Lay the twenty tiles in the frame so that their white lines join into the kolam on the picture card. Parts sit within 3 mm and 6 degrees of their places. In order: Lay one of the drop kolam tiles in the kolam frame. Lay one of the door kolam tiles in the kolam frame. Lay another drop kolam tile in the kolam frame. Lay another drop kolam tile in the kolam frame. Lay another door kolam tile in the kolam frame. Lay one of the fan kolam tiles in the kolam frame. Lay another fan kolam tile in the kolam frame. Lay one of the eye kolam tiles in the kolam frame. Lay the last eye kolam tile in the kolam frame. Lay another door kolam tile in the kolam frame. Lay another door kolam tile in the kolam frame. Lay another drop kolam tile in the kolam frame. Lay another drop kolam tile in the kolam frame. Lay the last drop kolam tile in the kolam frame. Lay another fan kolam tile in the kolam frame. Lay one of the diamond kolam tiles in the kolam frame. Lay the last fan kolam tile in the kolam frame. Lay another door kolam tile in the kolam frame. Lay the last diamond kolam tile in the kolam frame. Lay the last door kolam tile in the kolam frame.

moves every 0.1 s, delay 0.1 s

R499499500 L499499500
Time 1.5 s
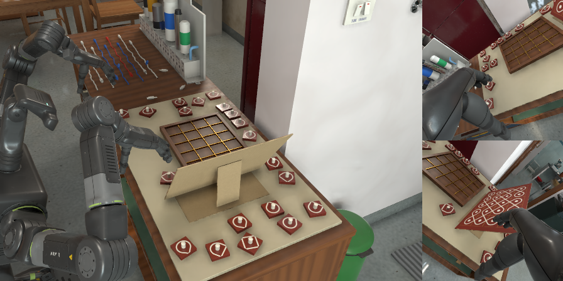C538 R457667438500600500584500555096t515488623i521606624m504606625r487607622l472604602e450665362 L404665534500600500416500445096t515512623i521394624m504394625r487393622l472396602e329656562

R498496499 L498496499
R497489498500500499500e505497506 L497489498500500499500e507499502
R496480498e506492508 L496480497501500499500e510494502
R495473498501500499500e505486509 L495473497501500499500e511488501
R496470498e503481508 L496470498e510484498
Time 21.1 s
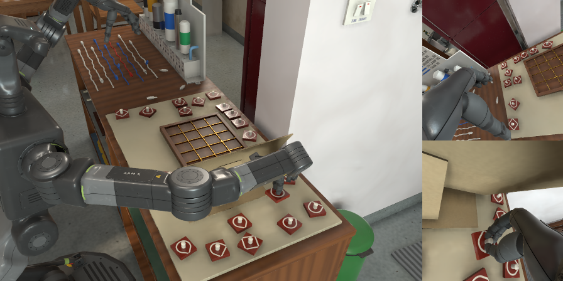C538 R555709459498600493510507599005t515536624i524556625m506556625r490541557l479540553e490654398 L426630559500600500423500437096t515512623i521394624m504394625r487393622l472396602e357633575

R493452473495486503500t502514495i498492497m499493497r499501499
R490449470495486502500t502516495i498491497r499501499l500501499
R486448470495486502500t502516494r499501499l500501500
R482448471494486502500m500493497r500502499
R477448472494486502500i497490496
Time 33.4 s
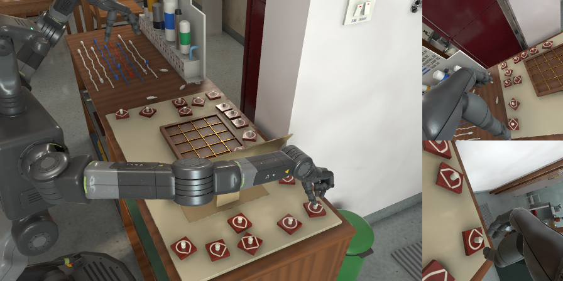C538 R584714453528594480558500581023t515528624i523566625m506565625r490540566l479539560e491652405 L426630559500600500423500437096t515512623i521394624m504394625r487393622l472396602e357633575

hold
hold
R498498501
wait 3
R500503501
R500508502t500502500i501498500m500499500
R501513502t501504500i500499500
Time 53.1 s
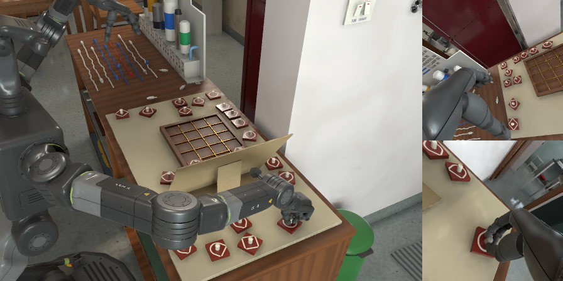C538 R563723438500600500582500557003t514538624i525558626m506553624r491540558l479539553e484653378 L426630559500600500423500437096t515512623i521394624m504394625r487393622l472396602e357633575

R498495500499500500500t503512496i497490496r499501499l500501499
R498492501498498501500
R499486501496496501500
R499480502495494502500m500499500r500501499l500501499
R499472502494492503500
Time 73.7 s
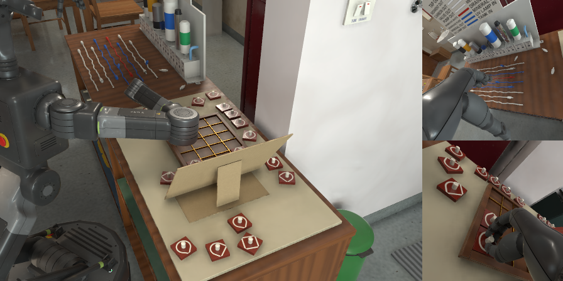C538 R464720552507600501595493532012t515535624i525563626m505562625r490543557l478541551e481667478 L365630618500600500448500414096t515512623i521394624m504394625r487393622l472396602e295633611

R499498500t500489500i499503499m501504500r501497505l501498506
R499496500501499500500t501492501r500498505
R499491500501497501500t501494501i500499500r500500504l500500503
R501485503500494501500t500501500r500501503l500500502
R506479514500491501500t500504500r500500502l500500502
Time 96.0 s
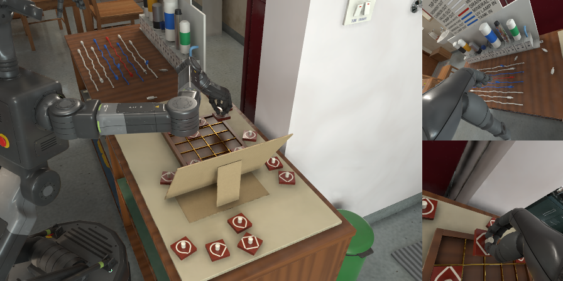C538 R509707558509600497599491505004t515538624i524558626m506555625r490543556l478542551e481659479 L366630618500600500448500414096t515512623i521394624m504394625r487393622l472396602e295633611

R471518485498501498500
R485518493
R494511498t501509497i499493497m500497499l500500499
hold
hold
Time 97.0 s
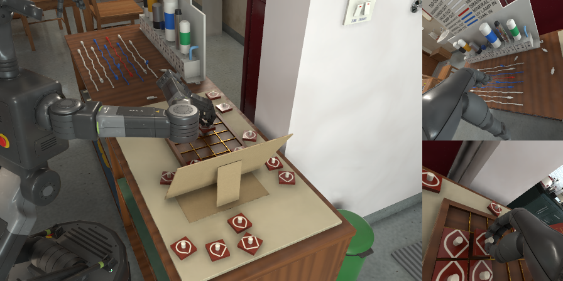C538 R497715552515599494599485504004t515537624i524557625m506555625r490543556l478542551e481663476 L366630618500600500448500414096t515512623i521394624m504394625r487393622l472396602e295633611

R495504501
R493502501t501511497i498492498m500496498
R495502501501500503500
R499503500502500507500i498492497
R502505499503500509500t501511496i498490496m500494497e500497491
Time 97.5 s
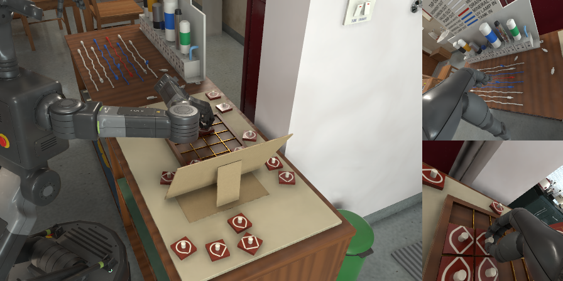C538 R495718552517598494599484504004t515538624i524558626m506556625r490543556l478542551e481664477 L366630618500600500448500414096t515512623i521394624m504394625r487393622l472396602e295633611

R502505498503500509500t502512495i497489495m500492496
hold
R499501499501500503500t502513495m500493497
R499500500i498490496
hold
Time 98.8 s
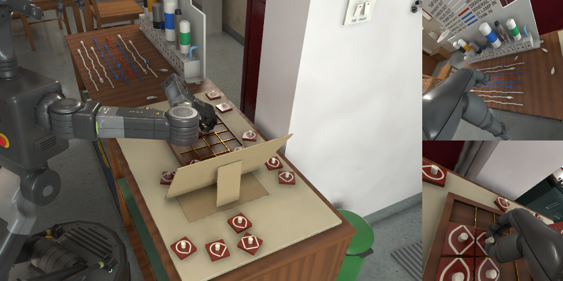C538 R497720552505600498600495503009t515535624i524560625m506558625r490543556l478542551e481663474 L366630618500600500448500414096t515512623i521394624m504394625r487393622l472396602e295633611

R499498500t501491500r500497504l500499503
R499497500r500498507l501498506
R499494500l500499503
R500489499501503500500t500500501i500501500r500500504
R505483499501507500500l500500502
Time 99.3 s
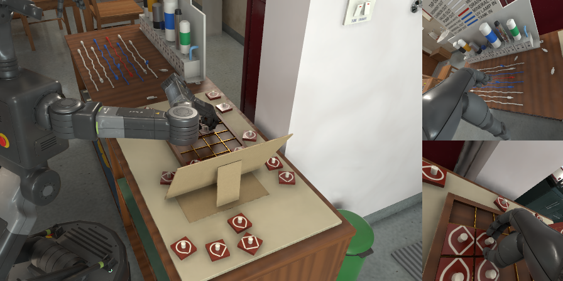C538 R497719552505600498600495503024t515526624i524565625m506566625r490540563l478540556e481663474 L366630618500600500448500414096t515512623i521394624m504394625r487393622l472396602e295633611

R519478498501511501500r500500502
R534478498500513501500
R546484496500514501500l501500502
R551491496501514501500r500500501
R553496495501514501500e500497513
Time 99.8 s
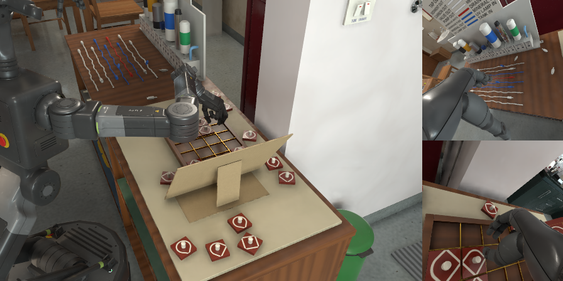C538 R508711551503600498599497487024t515527625i524566625m506566625r490540565l478540558e481661476 L366630618500600500448500414096t515512623i521394624m504394625r487393622l472396602e295633611

R553499495501514501500e499497516
R552502495501513500500e499499522
R549504495501513500500
R538507496501511500500
R526507498501509500500
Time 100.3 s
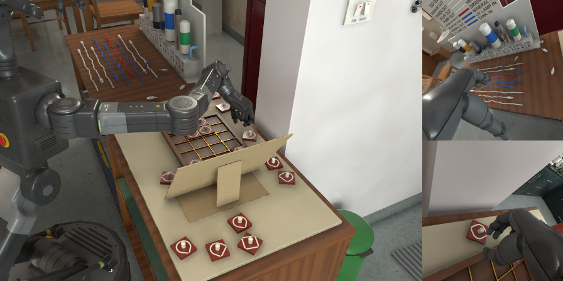C538 R533712549500600499593500465023t515527625i524566625m506566625r490540566l479540559e481661484 L366630618500600500448500414096t515512623i521394624m504394625r487393622l472396602e295633611

R512504499
R503501500500502499500
R499499499500501499500
hold
hold
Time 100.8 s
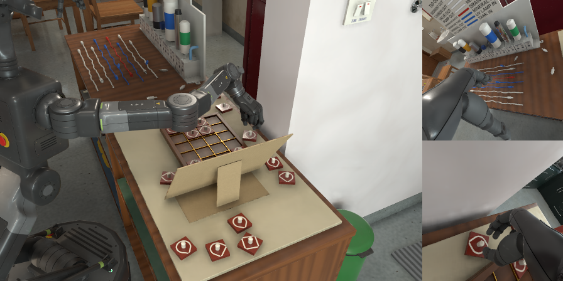C538 R540714549500600500590500457023t515527625i524566625m506566625r490540566l479540559e480662489 L366630618500600500448500414096t515512623i521394624m504394625r487393622l472396602e295633611

R499502500
R500506501t500502499
R500512501t500503499
R500515501t500508498i499497499m500497499r500500498l500500499
R500514500t499503500i500496500m500496500r501500500l500499500
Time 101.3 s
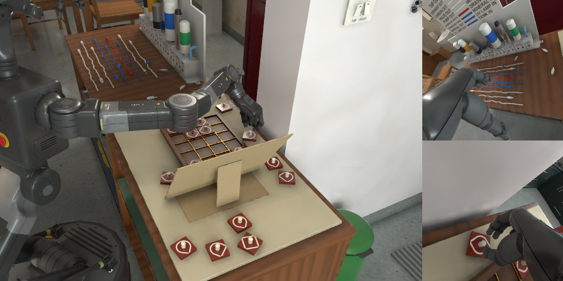C538 R541716549500600500590500456022t516529624i524566625m506566625r490540566l479540559e480663490 L366630618500600500448500414096t515512623i521394624m504394625r487393622l472396602e295633611

R500510500
R499505499t500501501i500497501m500497501r500500501
R499503500i500496500m500496500
R499502499t500503500i500495500m500496500
R499502500t500504500i500495500m500495500
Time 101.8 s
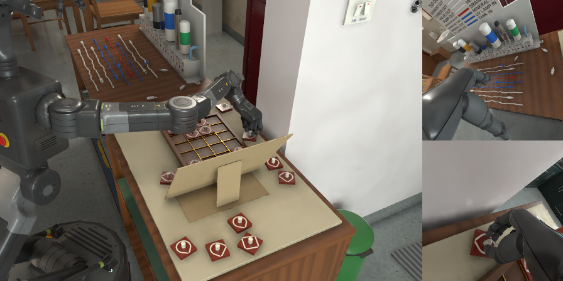C538 R541722549500600500590500456012t515533624i524561626m506561625r490540566l478539559e479665491 L366630618500600500448500414096t515512623i521394624m504394625r487393622l472396602e295633611

Rt500504500i500495500m500496500
R498500499t500499500i500500499m500495500
Rt501504499i499497499m500499499
Rt501511496i499495498m500497498r500500498l501501498
Rt502516495i499492498m500496497r500500497
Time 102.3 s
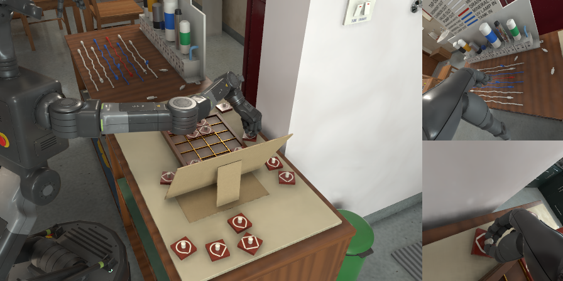C538 R541723549500600500590500456007t515534625i524557625m506556625r490540566l478539559e479666491 L366630618500600500448500414096t515512623i521394624m504394625r487393622l472396602e295633611

R499497500m500495497l501501497
R499491500500498500500t502514495i498492497m500494497r500500497
R499482500501495499500i497491497r500500497l500500498
R496467499501492498500t502514495r500500497l500500498
R489457498501490498500r500500497l500500498e503482477
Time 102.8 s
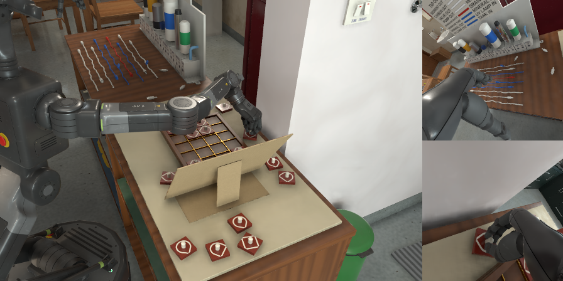C538 R541720549500600500591500459004t515537624i524557626m506556624r490540562l479540556e480665490 L366630618500600500448500414096t515512623i521394624m504394625r487393622l472396602e295633611

R471461496501489499500t502515495i498490496l500501498e503483469
R452473494502488499500r500501497l500501498
R440486492502488499500l500501498
R437491492502488499500
R436495491501488499500m500494497r500501498l500501499
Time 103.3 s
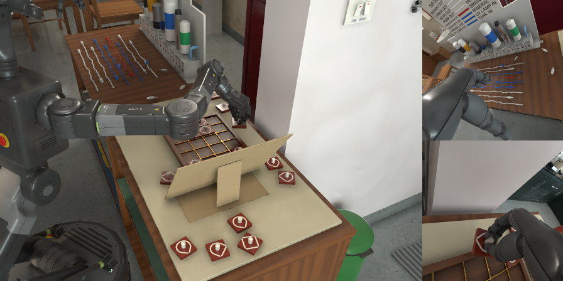C538 R526706547503600503597498476004t515537624i524557626m506556624r490541558l478541552e481659474 L366630618500600500448500414096t515512623i521394624m504394625r487393622l472396602e295633611

R436497492501488499500
R436499492501489499500
R435501492501489500500r499502499l500500499e498498487
R435503492501488500500
R437506492502488500500
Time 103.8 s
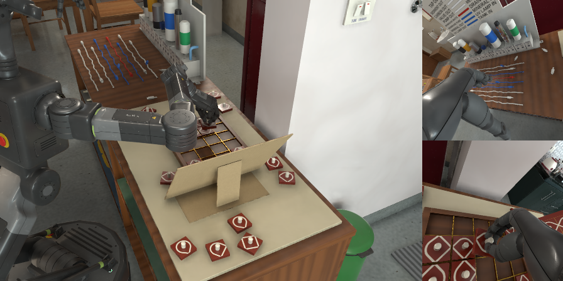C538 R496705543505600506600495495004t515537624i524557626m506556624r490542556l478542551e480660463 L366630618500600500448500414096t515512623i521394624m504394625r487393622l472396602e295633611

R443511493502488500500
R452516493501489500500
R469518496501491500500
R484516498501493500500
R495509499
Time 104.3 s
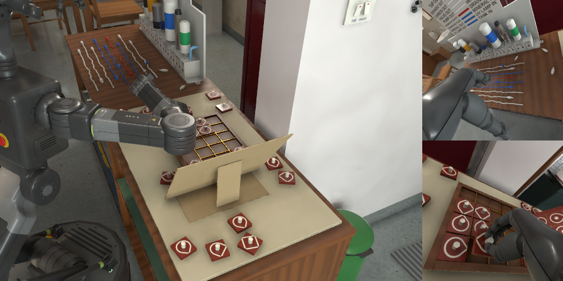C538 R471711540505599510599494514004t515537624i524557626m506556624r490543556l478542551e480661461 L365630618500600500448500414096t515512623i521394624m504394625r487393622l472396602e295633611

hold
hold
R499499499
R500504499502501499500
R500509498504501497500
R499511498
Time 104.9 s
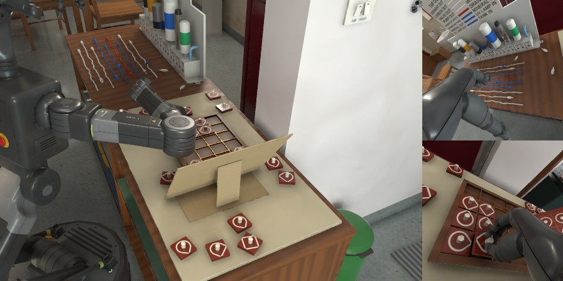C538 R471714540505599511598493516004t515537624i524557626m506556624r490543556l478542551e479662460 L366630618500600500448500414096t515512623i521394624m504394625r487393622l472396602e295633611

R498508499
R497504496
R497502494
R497502495497500501500
R499503499494500502500
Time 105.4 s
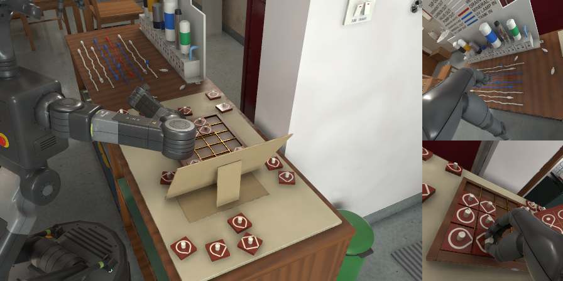C538 R470718539507599514598491516004t515537624i524557626m506556624r490543556l478542551e479664459 L366630618500600500448500414096t515512623i521394624m504394625r487393622l472396602e295633611

R500505502491500503500
R500505503492500503500i497488496m499494498
R500503501494500502500e502497511
R499501500
hold
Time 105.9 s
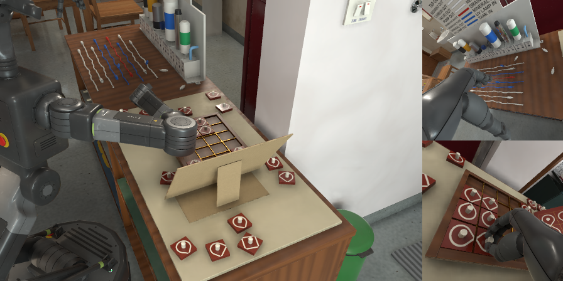C538 R470720539504600504599496516003t515538624i524558626m506555625r490543556l478542551e480664463 L365630618500600500448500414096t515512623i521394624m504394625r487393622l472396602e295633611

hold
R500500500t501510496i498491496m500496498
Rt500504499i499497499m500499500
Rt500499500i500501500m500501500
Ri500502500m500502500
Rt500499500i500502500m500503500
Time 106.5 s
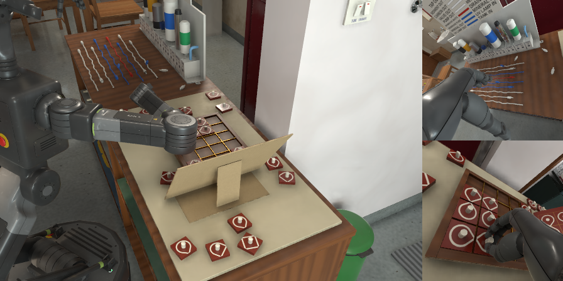C538 R470720539504600503599496516005t515537624i524558626m505555625r490543556l478542551e480663464 L365630618500600500448500414096t515512623i521394624m504394625r487393622l472396602e295633611

Rt500498500i500502500m500503500
Rt500494500i500506500m500506500r500499501l500499501
Rt500491500i500507499m500507500r500499502l501497503
R499498500t500490500i499505499r500498506l500499504
R499496500t500491501m501503501r500499504l501499503
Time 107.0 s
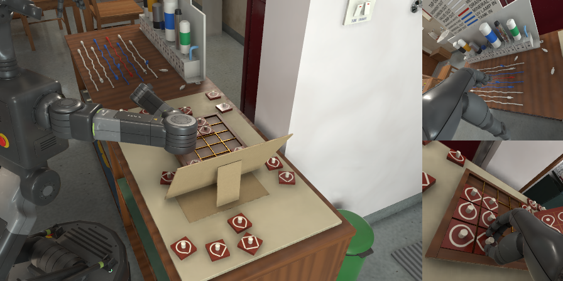C538 R471720539503600503599496516016t515532624i524564626m506562625r490542557l478540552e480663464 L366630618500600500448500414096t515512623i521394624m504394625r487393622l472396602e295633611

R500492500499501500500t500493500r500499506l501500505
R501488499498501500500t500501500i500499500r500499505
R508481497497503500500t500504500l501500504
R518476493496504500500l500500502
R533478488495504500500r500500501
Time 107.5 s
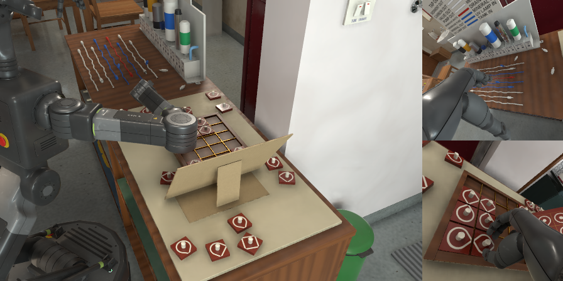C538 R472716539503600500599497515025t515525624i523566625m506565625r490540565l479539558e480662464 L366630618500600500448500414096t515512623i521394624m504394625r487393622l472396602e295633611

R546484483494504500500
R553490481494504500500
R555493480494504499500
R554495480494504499500
R554496480494504499500
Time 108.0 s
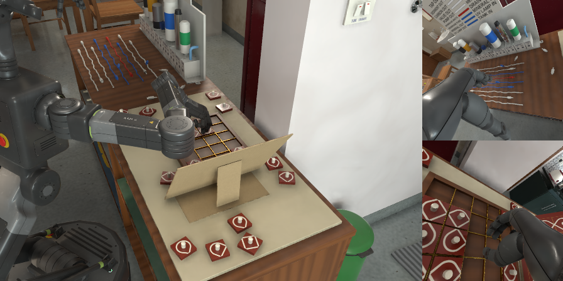C538 R493709532503600491600498508023t515528624i524566625m506565625r490540566l478539559e478660455 L366630618500600500448500414096t515512623i521394624m504394625r487393622l472396602e295633611

R554496480494505500500
R554497480495505500500e500496499
R554499480495504500500
R554500481495504499500
R553501481494504499500
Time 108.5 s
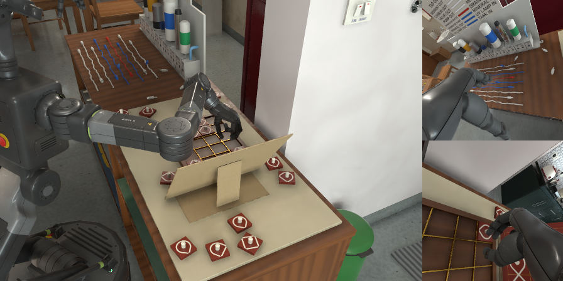C538 R519708522501598481600500501023t515528624i524566625m506565625r490540566l478539559e478659453 L366630618500600500448500414096t515512623i521394624m504394625r487393622l472396602e295633611

R554502481494504499500
R553504481494504500500
R552505482494504500500
R546506484494504500500
R538507487495503500500
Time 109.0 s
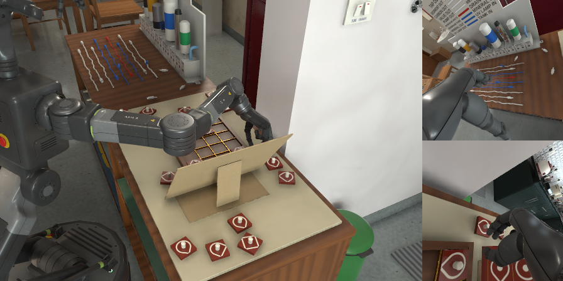C538 R545710513498596472600500494023t515528624i524566625m506565625r490540566l478539559e480660460 L366630618500600500448500414096t515512623i521394624m504394625r487393622l472396602e295633611

R526506491496503499500
R515504495
R505502498499501499500
hold
hold
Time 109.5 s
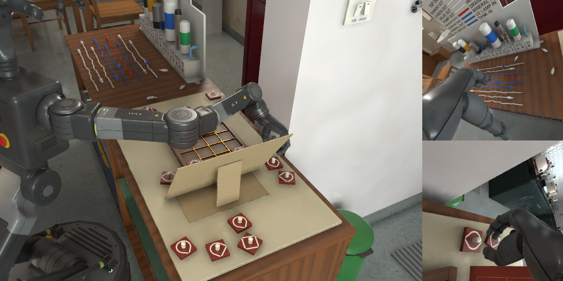C538 R558713508496594466599500490023t515528624i524566625m506565625r490540566l478539559e481661469 L366630618500600500448500414096t515512623i521394624m504394625r487393622l472396602e295633611

hold
R500503501
R501509502t500502500i500499500m500499500e500500506
R502514502t500504499m500498499
R501515502t500502500m500497500
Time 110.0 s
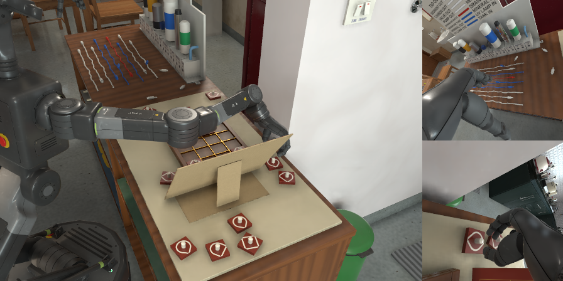C538 R558716509496594466599500490021t515529624i524565625m506565625r490540566l478539559e481661470 L366630618500600500448500414096t515512623i521394624m504394625r487393622l472396602e295633611

R500513501i500501500m500499500
R499508500t500504499i500499500m500498499r500500499l501500499
R499504499t500501500m500498500r500500501l501500500
R498503499t500503500i500496500m500496500
R499502499t500502501m500496501r500500501l500500501
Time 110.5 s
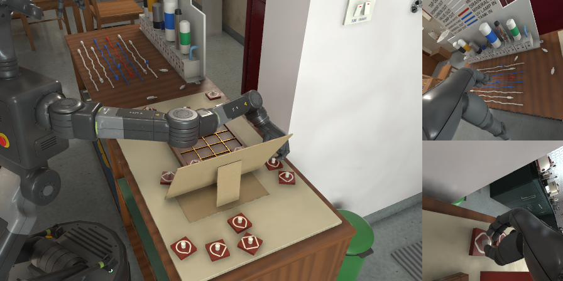C538 R559722509496594466599500490015t515532624i523564625m506562625r490540566l479539559e481663471 L366630618500600500448500414096t515512623i521394624m504394625r487393622l472396602e295633611

R499501500t500503500i500496500m500495500
R499500500t500504500i500496500m500495500
Rt500499500i500496500m500497500
Rt500499500i500496500m500500499
Ri500496500m500500499
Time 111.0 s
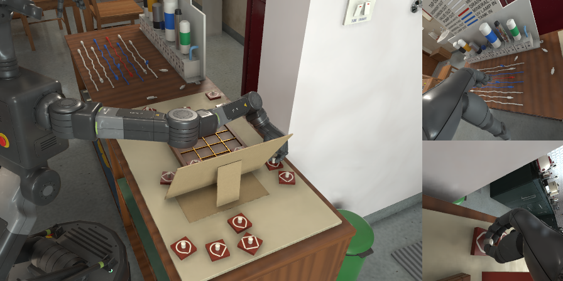C538 R559723509496594466599500490009t515533625i524558625m507557626r490540566l479539560e481663471 L366630618500600500448500414096t515512623i521394624m504394625r487393622l472396602e295633611

Ri500496500
Rt500505498i500499499m500497499r500500499
Rt501512496i499497498m499494498r500500497l500500498
Rt502516495i499495498m499493497l501500497
Rt501512497i499495498m499495498r500500497
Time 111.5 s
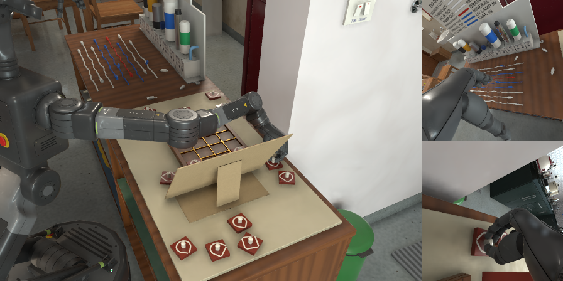C538 R559723509496594466599500490006t515535624i524556625m506556625r490540565l478539559e481663472 L366630618500600500448500414096t515512623i521394624m504394625r487393622l472396602e295633611

Rm500495498r500500497l501501497
Ri498494498r500500497
Rr500500497l500500498
R499497500t501511496m500494497r500500497l500500498
R499490500500499500500t501512496l500500498
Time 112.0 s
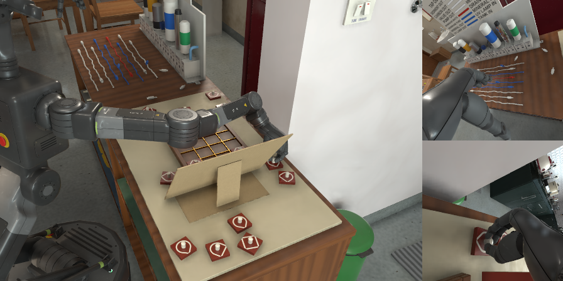C538 R559723509496594466599500490005t515535624i524556625m506555625r490540560l479540555e481663471 L366630618500600500448500414096t515512623i521394624m504394625r487393622l472396602e295633611

R498480500500498501500i499493497r500501497l500501498
R497464500501497501500l500501498
R493454503501497502500t501513496
R479457512502497502500r500501499l500501499
R464470523501497503500t501514495i498493497m499493496l500501499
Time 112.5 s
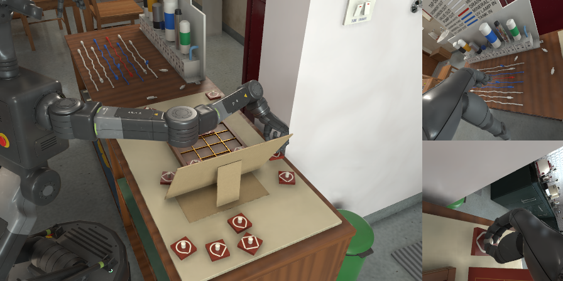C538 R558709510496594467600502494005t515536624i524556625m506555625r490541557l478541552e481660469 L366630618500600500448500414096t515512623i521394624m504394625r487393622l472396602e295633611

R453485529501497502500i498492497r500501499e499493493
R450493532501496502500r500501499
R448499532501496503500m500494497
R449502531501497503500
R452510529501497503500
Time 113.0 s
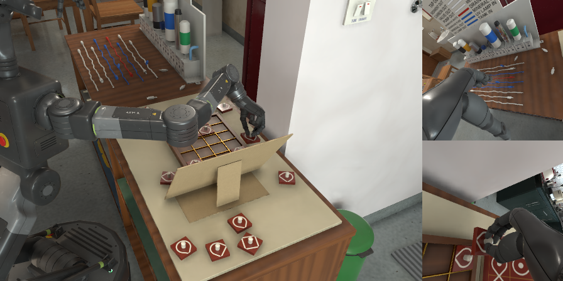C538 R536704524495595469600505500004t516536624i524557625m505555624r490542556l478542551e480657466 L366630618500600500448500414096t515512623i521394624m504394625r487393622l472396602e295633611

R458518526501497503500
R472522517501497503500
R487520508501498502500
R496512501
hold
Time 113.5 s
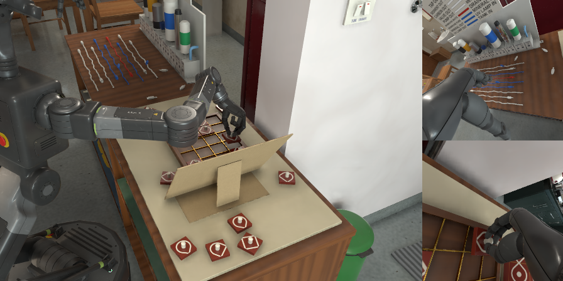C538 R522713532493595470600509504004t516536624i524557625m506555624r490542556l478542551e481660469 L366630618500600500448500414096t515512623i521394624m504394625r487393622l472396602e295633611

R499499499
hold
hold
R500503499502501499500t500513496i498491497m500494498r499501500
R501507499504501498500e500499496
R500509499504501498500
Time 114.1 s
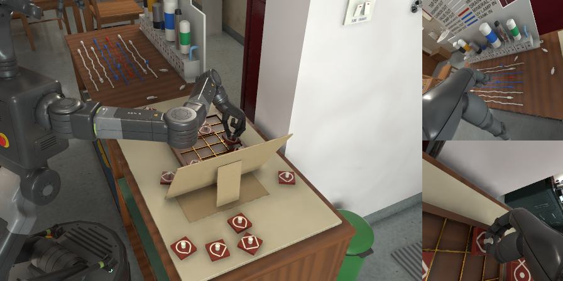C538 R522714532493596471600508504004t515536624i524556625m506555625r490543556l478542551e481661468 L366630618500600500448500414096t515512623i521394624m504394625r487393622l472396602e295633611

R500507499
R502504498
R505502497499500499500
R504502498498500496500
R499503500498500494500
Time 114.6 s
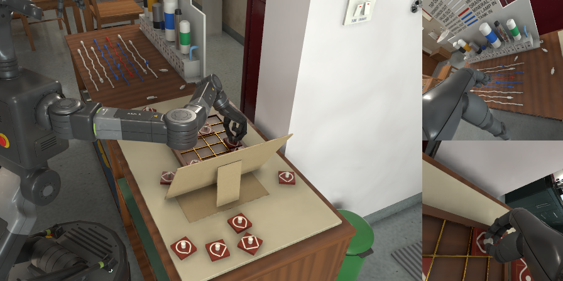C538 R524717532495596474600506503004t515536624i524556625m506554625r489543556l478542551e481661467 L366630618500600500448500414096t515512623i521394624m504394625r487393622l472396602e295633611

R496505500497500491500t500515495
R496506501497500491500
hold
hold
R499501499
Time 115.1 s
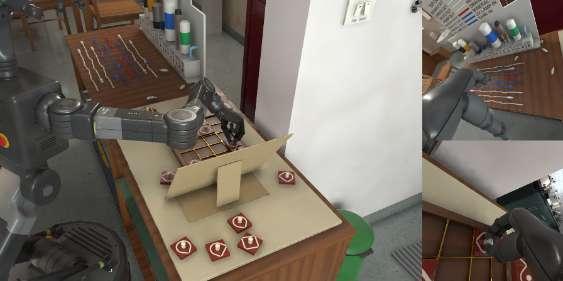C538 R523719532505595470600495503004t515535624i524555625m506554624r489543556l478542551e481662468 L365630618500600500448500414096t515512623i521394624m504394625r487393622l472396602e295633611

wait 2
R498500499t500508498i499496499m500498499
Rt500499500i500499500m500499500
Ri500501500m500501500
Rt500498500i500501500m500501500
Rt500498500i500502500m500503500
Rt500498500i500503500m500503500
R498499500t500494500i500509500m500510500r500498503l500499503
Rt500496500i500511500m500511500r501497504
R499498500i500511500m501507500r500498507l501498506
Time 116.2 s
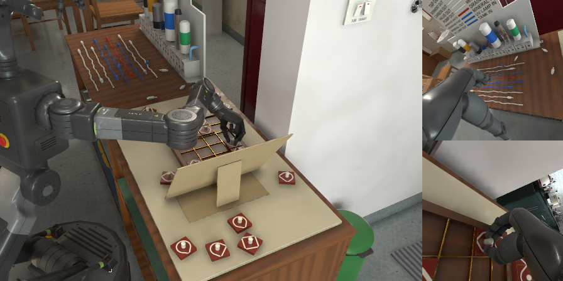C538 R523719532505595470600495503013t515531624i524559625m506560625r490543557l478542551e481662468 L366630618500600500448500414096t515512623i521394624m504394625r487393622l472396602e295633611

R499495499i499507500m501502500r500499505l501499503
R500489499500502500500i499503500r500500504l500500503
R503482495499504500500i500497500l500500502
R515478485499506500500r500500502
R528477472499507501500r500500502
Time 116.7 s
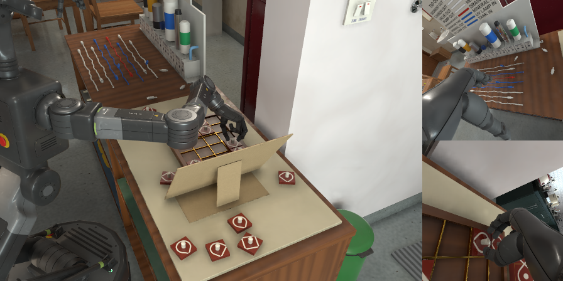C538 R523717532504595470600496501025t515528624i523569625m507566625r490540564l478540557e481661468 L366630618500600500448500414096t515512623i521394624m504394625r487393622l472396602e295633611

R539482462499507501500l501500501
R543490458499507501500
R544495456499507501500l500499501e498496489
R545497455499508501500i500499501l500499501
R545498456499508501500
